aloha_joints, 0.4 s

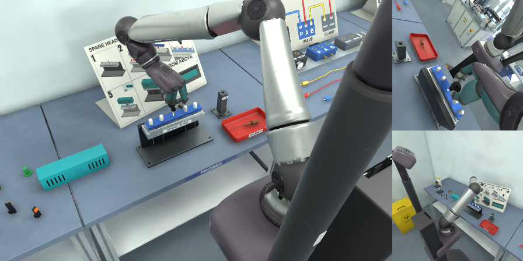R joints 14 53 55 74 -37 111 -172, 500 79 1052, -1 0 -100, -84 -55 1, 21, tips 15 28 124, 23 63 125, 6 65 125, -10 43 56, -22 42 51. Torso joints 727. Base. Camera -160 380 1657, 61 -35 -71, -49 -87 1
[0.243, 0.921, 0.956, 1.289, -0.654, 1.939, -3.010, 0.22, 0.015, 0.028, 0.124, 0.023, 0.063, 0.125, 0.006, 0.065, 0.125, -0.010, 0.043, 0.056, -0.022, 0.042, 0.051, 0.727, 0.000, 0.000, 0.000]

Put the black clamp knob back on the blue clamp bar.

[0.238, 0.936, 0.950, 1.293, -0.660, 1.924, -3.005, 0.07, 0.016, 0.041, 0.121, 0.022, 0.058, 0.123, 0.006, 0.059, 0.123, -0.010, 0.043, 0.055, -0.021, 0.041, 0.052, 0.727, 0.000, 0.000, 0.000]
